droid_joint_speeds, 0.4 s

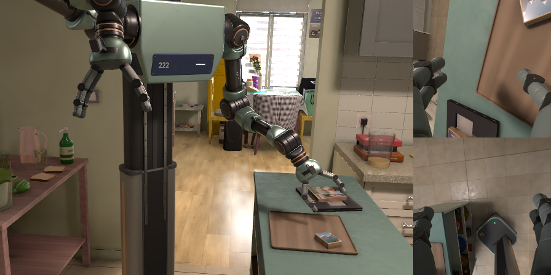R joints -1 114 135 -93 65 4, 418 -374 472, 31 -12 -94, -67 -73 -13, 126, tips 0 -75 146, 12 74 147, -12 74 147. L joints -23 19 105 -10 -48 71, 421 396 104, 58 30 -76, -40 -71 -58, 96, tips 0 57 146, 12 -56 147, -12 -56 147. Torso joints 921. Base. Camera 1240 -736 619, -78 58 -23, 59 80 3

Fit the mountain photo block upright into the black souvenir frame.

[0.00, 0.00, 0.00, 0.00, 0.00, 0.00, 0.00, 0.000, 0.000, 0.000, 0.000, 0.000, 0.000, 0.000, 0.000, 0.000, 0.21, -0.06, -0.08, 0.26, -0.30, 0.42, 0.24, 0.000, 0.000, 0.000, 0.000, 0.000, 0.000, 0.000, 0.000, 0.000, 0.000, 0.000, 0.000, 0.000]
